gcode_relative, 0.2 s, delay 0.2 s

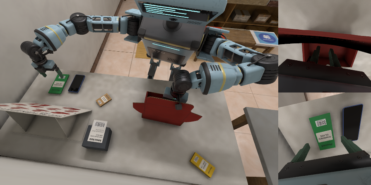R 531 -643 96, 2 1 -100, -29 96 0, 104. L 487 129 127, 9 0 -100, 1 -100 0, 30. Base. Camera 845 69 770, -50 -18 -85, -35 94 1

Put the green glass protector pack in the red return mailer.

T1 G91 G1 X2.0 Y-1.0 Z-32.5 A-0.3 B0.4 C0.0 S104.1
